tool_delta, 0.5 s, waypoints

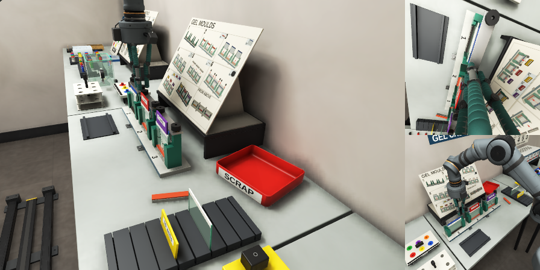R -204 260 849, 0 100 0, 7 0 100, 23. Base. Camera 399, 1 47 88, 100 -2 0

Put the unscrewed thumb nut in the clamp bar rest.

R500500498500500451491 B500500500
